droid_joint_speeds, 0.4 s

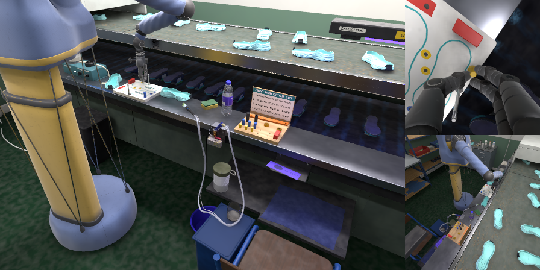R joints 67 31 -102 96 -63 -25 137, 677 -103 802, 7 4 -100, 96 26 8, 1, tips 0 -14 176, 15 13 179, -15 5 176. Torso joints 915. Base. Camera -1011 -1080 1562, 80 24 -55, 30 -96 1

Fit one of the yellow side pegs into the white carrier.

[-0.01, 0.00, 0.00, -0.01, 0.01, 0.00, -0.01, 1.00, 0.000, 0.000, 0.000, 0.000, 0.000, 0.000, 0.000, 0.000, 0.000, 0.000, 0.000, 0.000, 0.000]
